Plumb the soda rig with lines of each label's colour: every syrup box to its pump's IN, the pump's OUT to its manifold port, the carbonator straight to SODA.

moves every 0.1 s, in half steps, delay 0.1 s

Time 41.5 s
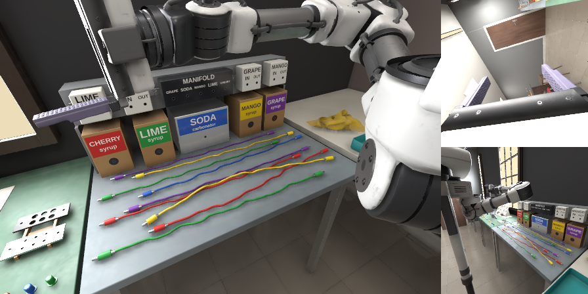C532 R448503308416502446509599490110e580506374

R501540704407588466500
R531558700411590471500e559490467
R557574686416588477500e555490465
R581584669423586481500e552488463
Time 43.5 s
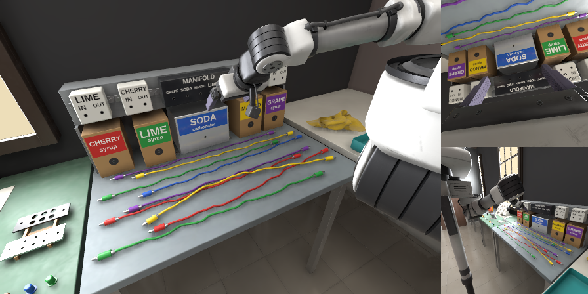C532 R503550394467566567410500456110e612502353

R531450434440500471500e478502521
R531448429438500470460e470476516
R532446428438502470460e463460511
R532444428438502470460e460460512
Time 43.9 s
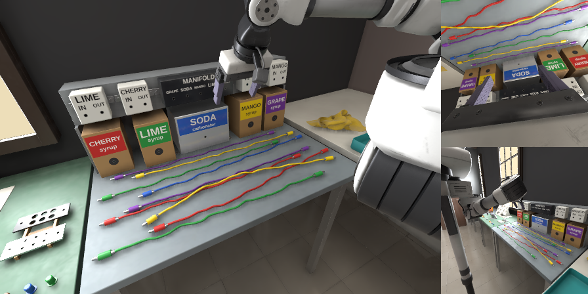C532 R509542383482590539410500457089e609502356

R531442429438502470460e460462512
R529442433443500473469e460468512
R518460456462500481500e476480507
R508482481e488492504
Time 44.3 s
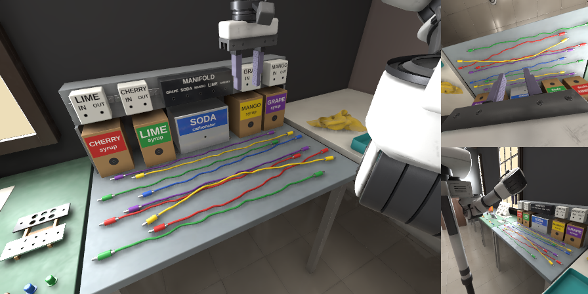C532 R515531369501600500409500458031e601495358

Re497498501
hold
hold
R455532513505488503500
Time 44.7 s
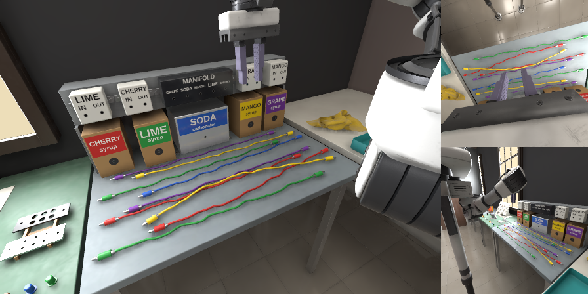C532 R516529367504600493409501458029e599494358

R410562526507476507500
R382582531512468508500e417524562
R382580531512470508500e414524555
R383578529512470511500e413530550
